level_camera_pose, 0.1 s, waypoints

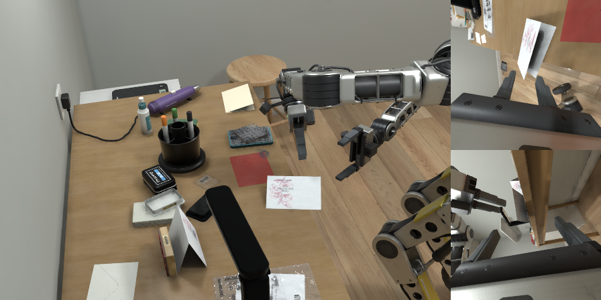R 268 998 1366, -71 0 -71, 0 100 0, 110. L 147 912 1288, 7 68 -73, 6 73 68, 40. Camera 998, -4 57 82, 100 6 0
R567749592429500429500600500110 L537728572507568427506573568040

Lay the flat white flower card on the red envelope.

L537730570506566426508574567040
